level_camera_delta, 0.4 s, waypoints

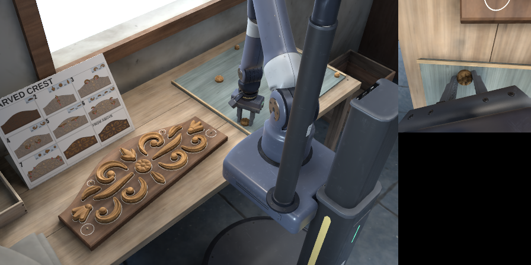R 176 1113 1189, 0 100 0, -90 0 44, 35. Base. Camera 1136, 0 70 71, 100 0 0

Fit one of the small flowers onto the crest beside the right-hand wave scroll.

R500489500500500500490 B500500500
